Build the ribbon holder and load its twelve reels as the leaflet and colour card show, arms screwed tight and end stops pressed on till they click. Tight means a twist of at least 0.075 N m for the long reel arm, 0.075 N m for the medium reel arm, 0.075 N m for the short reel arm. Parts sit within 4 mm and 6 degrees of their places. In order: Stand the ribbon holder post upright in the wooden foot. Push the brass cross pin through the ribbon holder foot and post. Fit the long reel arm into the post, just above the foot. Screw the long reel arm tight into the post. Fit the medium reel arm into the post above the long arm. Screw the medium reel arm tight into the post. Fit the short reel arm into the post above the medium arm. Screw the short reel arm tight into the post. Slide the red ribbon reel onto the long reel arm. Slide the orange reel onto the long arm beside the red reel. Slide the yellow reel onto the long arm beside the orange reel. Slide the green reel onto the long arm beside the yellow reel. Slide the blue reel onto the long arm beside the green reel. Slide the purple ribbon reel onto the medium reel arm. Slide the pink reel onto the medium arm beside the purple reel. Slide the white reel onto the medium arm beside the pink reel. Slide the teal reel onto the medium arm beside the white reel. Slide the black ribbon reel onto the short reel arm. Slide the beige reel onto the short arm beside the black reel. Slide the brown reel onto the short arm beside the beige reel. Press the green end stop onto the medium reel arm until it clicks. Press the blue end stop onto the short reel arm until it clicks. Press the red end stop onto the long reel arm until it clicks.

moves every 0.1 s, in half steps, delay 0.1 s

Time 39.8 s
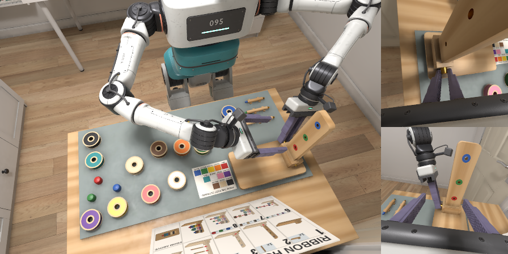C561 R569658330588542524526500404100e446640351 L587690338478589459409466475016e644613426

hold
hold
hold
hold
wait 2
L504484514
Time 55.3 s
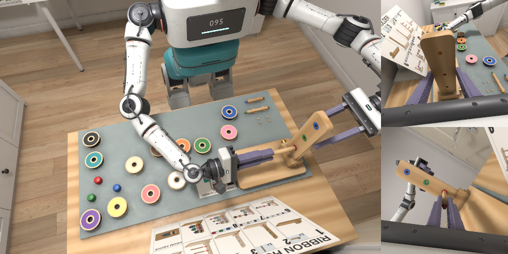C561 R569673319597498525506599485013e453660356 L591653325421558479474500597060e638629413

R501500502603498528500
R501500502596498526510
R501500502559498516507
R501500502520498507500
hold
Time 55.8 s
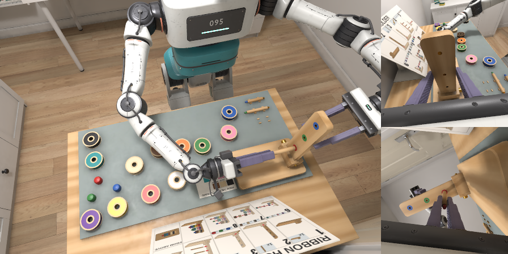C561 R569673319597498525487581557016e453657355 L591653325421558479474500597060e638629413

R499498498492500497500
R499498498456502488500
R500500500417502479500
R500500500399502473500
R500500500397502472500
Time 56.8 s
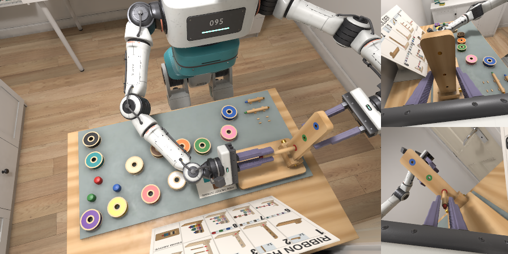C561 R569673319597498525520568430020e454664358 L591653325421558479474500597060e638629413

R500498500397502472500
R500502500397502472500
R500500500397502472500
R500500500397502472500
R500500500397502472500e507508501
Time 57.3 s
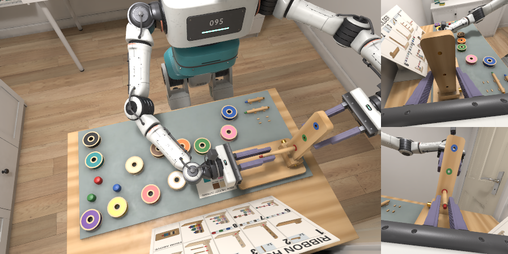C561 R569673319597498525524474406020e456669361 L591653325421558479474500597060e638629413

R499502498398502474500
R497500499405502475490
R501498502441500484500
hold
R502500499497500499500
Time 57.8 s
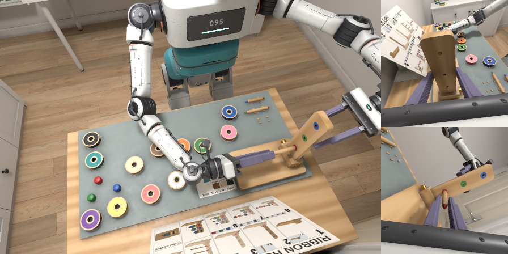C561 R568672319597498525511414451013e457671362 L591653325421558479474500597060e638629413

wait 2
R500500500500500500497
R500500500500500500497
R500500500500500500497
R500500500500500500497
R500500500500500500506
R500500500508500503500
R500500500544500512500
R500500500581498522500
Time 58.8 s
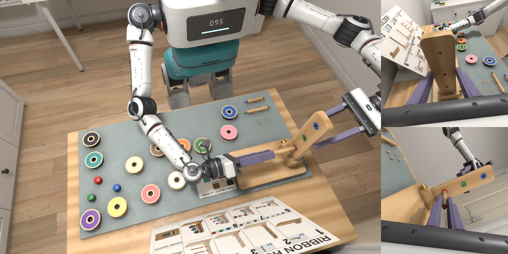C561 R568672319597498525516428433013e457670361 L591653325421558479474500597060e638629413

R502500499599498527500
R500500500603498528500
R500502500603498528500
R500502500603498528500
R500500500603498528500
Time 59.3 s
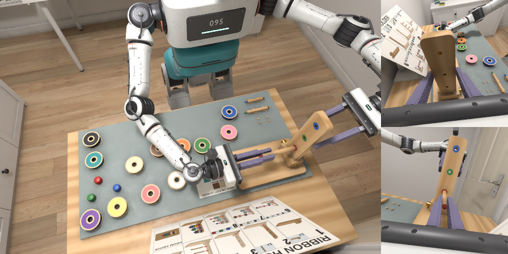C561 R569672319597498526526509404013e455667359 L591653325421558479474500597060e638629413

R501502502603498528500
R501500502603498528500e490480491
R501500502603498528500
R501500502603498528500
R501500502603498528500
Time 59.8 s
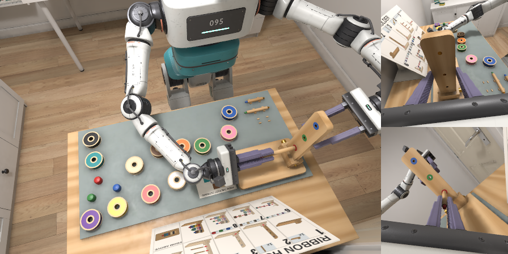C561 R569673319597498525511593466013e454662357 L591653325421558479474500597060e638629413

R501500502601498528500
R501500502601498528500
R501500502603498528500
R501500502596498526510
R501500502559498516507
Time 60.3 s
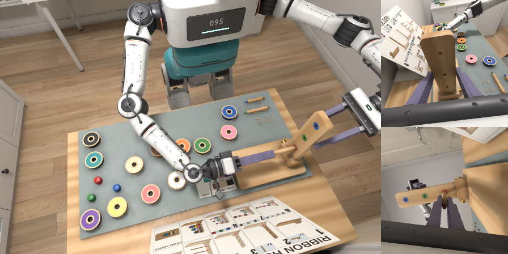C561 R569673319597498525488584553013e453658355 L591653325421558479474500597060e638629413

R501500502522498506500
hold
hold
hold
R499500498490500498500
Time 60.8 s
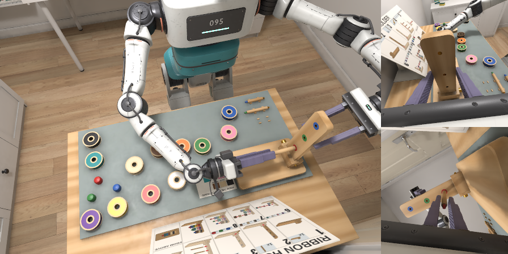C561 R569673319597498526487582556020e453658355 L591653325421558479474500597060e638629413

R499500498456502488500
R500500500419502478500e498510505
R500500500399502473500
R500500500397502472500
R500500500397502472500
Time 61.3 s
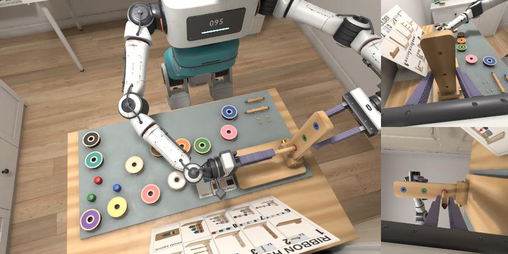C561 R569673319597498525504599489020e453661356 L591653325421558479474500597060e638629413

R500500500397502472500
R500500500397502472500
R500500500397502472500
R500500500399502472500
R500500500399502472500e507510506
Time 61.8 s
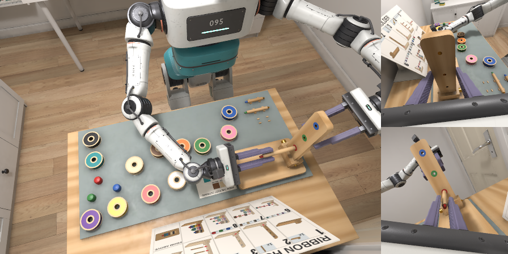C561 R569672319597498525524543413020e455666359 L591653325421558479474500597060e638629413

R500500500397502472500
R499498498397502472500
R500502500397502472500
R500502500397502472500
R500500500397502472500
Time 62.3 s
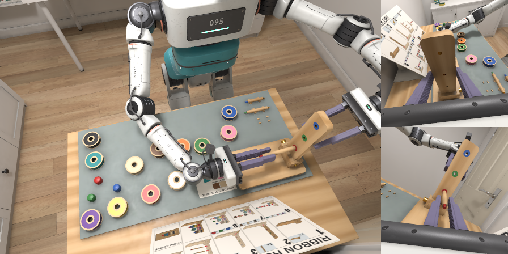C561 R569673319597498525520446418020e457669361 L591653325421558479474500597060e638629413

R500500500405502475490
R500498500441502484500
R500500500478500494500
hold
R500500500
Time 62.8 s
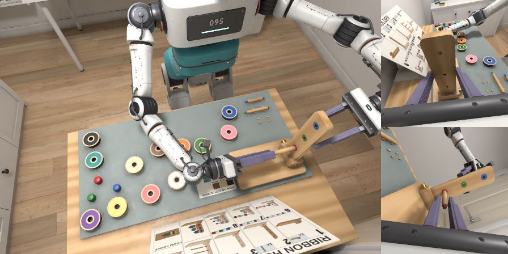C561 R569673319597498525511413451013e458671362 L591653325421558479474500597060e638629413

hold
R500500500508500503500
R500500500544500512497
R500500500583498521506
R500500500601498527500
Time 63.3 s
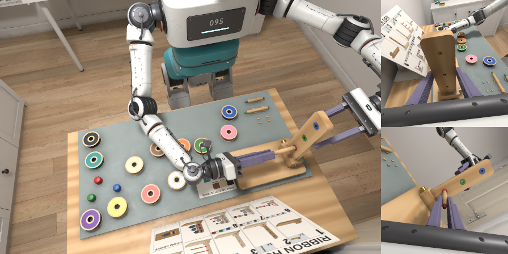C561 R569673319597498525518435426013e457670361 L591653325421558479474500597060e638629413

R500500500603498528500
R500500500603498528500e488482488
R500500500603498528500
R500500500603498528500
R500500500603498528500
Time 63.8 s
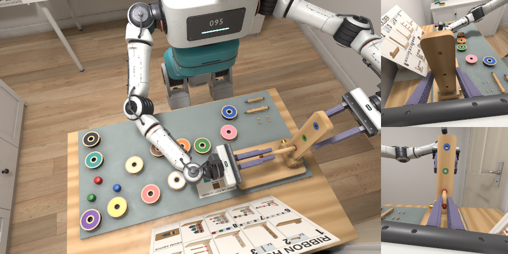C561 R569673319597498526525529408013e455666359 L591653325421558479474500597060e638629413

R500500500603498528500
R500500500603498528500
R500500500603498528500
R500500500601498528500
R500500500601498528500
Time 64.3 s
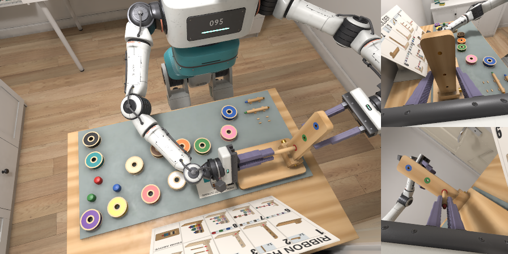C561 R569673319597498526509597475013e454662357 L591653325421558479474500597060e638629413

R500500500603498528500e492478491
R500500500603498528500
R500500500596498526510
R500500500560498518507
R500500500520500507500
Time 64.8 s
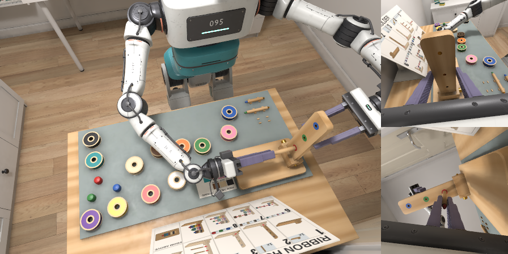C561 R569673319597498526487582556021e453657355 L591653325421558479474500597060e638629413

hold
R500500500493500499500
R500500500456500488500
R500500500416502477500
R500502500399502473500
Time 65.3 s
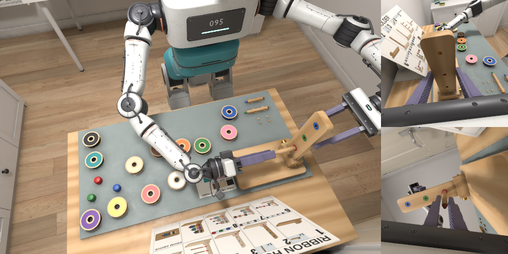C561 R569673319597498525495596528020e453659355 L591653325421558479474500597060e638629413

R500500500397502472500
R500500500397502472500
R500500500397502472500
R500500500397502472500
R500500500399502472500e505510507
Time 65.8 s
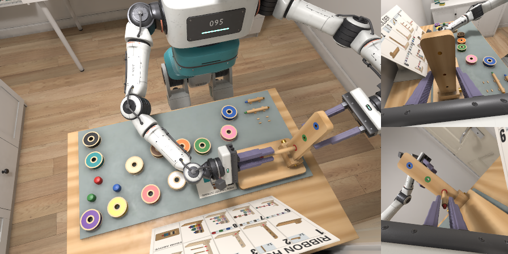C561 R569672319597498525518575436020e454664358 L591653325421558479474500597060e638629413

R500500500399502472500
R500500500397502472500
R500502500397502472500
R500500500397502472500
R500500500397502472500
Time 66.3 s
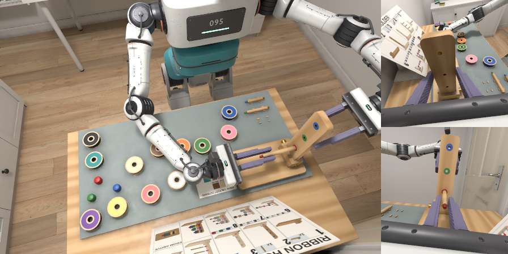C561 R569673319597498525524474406020e456668360 L591653325421558479474500597060e638629413

R501500502397502472500
R500500500398502474500
R497500499405502475490
R499498498441500484500
R502500499480500493500
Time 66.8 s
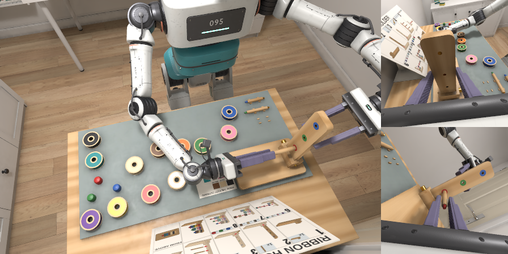C561 R569673319597498526511414451020e458671362 L591653325421558479474500597060e638629413

hold
R500500500
hold
R500500500500500500497
R500500500500500500497
R500500500500500500497
R500500500500500500497
R500500500500500500497
R500500500500500500506
R500500500508500503500
R500500500542500512500
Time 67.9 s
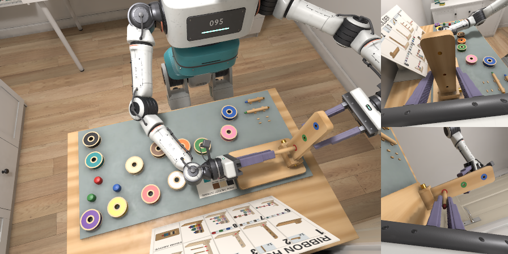C561 R569672319597498526512415449013e458671362 L591653325421558479474500597060e638629413

R500500500581498522500
R500500500601498527500
R500500500603498528500e487484490
R500500500603498528500
R500500500603498528500
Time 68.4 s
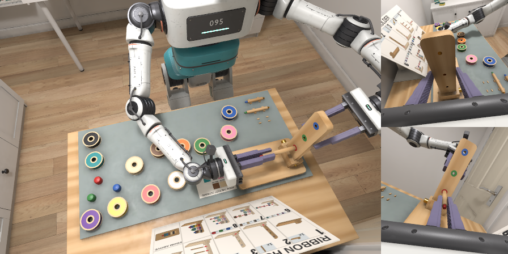C561 R569673319597498526525489404013e456667360 L591653325421558479474500597060e638629413

R500500500603498528500
R500500500603498528500
R501500502603498528500
R501500502603498528500
R501500502603498528500e492480491
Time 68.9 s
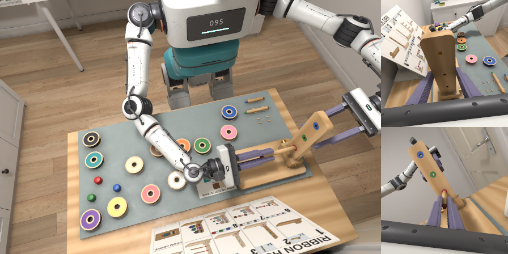C561 R569673319597498526517579441013e454664358 L591653325421558479474500597060e638629413

R501500502601498528500
R501500502601498528500
R501500502603498528500
R501500502603498528500
R500500500596498526510
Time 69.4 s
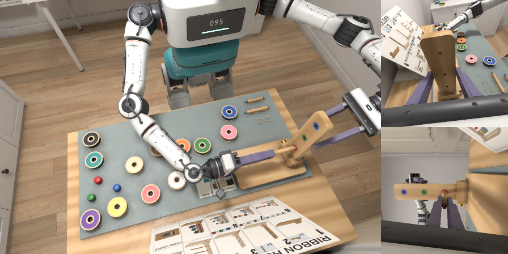C561 R569673319597498525494594533013e453659355 L591653325421558479474500597060e638629413

R500500500559498516507
R500500500520500507500
R500500500503500501500
R500500500493500499500
R500500500456500488500
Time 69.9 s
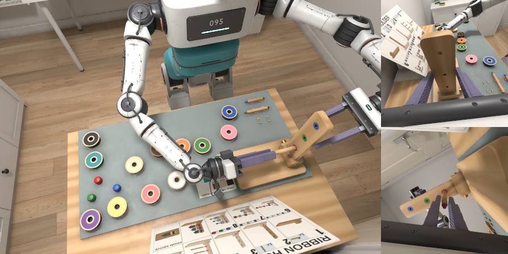C561 R569672319597498525487582555020e453658355 L591653325421558479474500597060e638629413

R500502500417502479500
R500502500399502473500
R500500500397502472500e502512506
R499500498397502472500
R499498498397502472500
